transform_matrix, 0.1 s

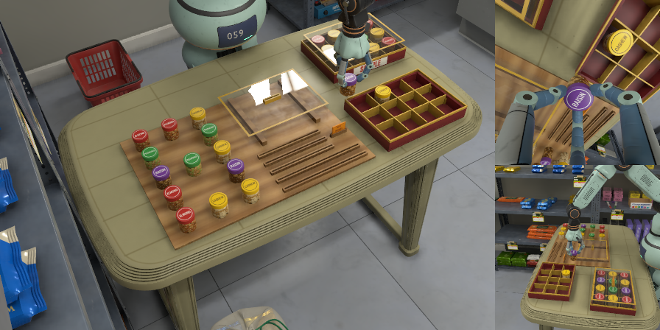R 488 132 130, -1 -1 -100, 100 0 -1, 39, tips 0 -26 146, 26 15 146, -23 13 146. Base. Camera 1420 -624 1048, -62 28 -73, 47 88 -6
matrix: 0.003 1.000 -0.008 0.488 1.000 -0.003 -0.006 0.132 -0.006 -0.008 -1.000 0.130; gripper: 0.039; thumb: 0.000 -0.026 0.146; index: 0.026 0.015 0.146; middle: -0.023 0.013 0.146
base: 0.000 0.000 0.000

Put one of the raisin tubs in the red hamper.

matrix: 0.003 1.000 -0.006 0.498 1.000 -0.003 0.000 0.185 0.000 -0.006 -1.000 0.130; gripper: 0.024; thumb: 0.000 -0.009 0.139; index: 0.005 0.002 0.136; middle: -0.002 0.001 0.135
